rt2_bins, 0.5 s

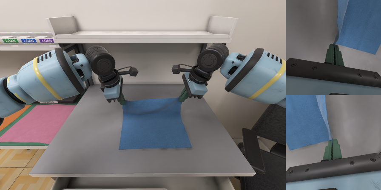R 650 -171 230, 25 20 -95, 96 3 26, 2. L 637 87 224, 26 -18 -95, -97 -4 -25, 2. Base. Head 0 36. Camera 243 0 543, 81 0 -59, 0 -100 0

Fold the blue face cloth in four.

0 134 128 125 128 126 129 255 134 128 124 128 125 128 255 128 128 128 128 128
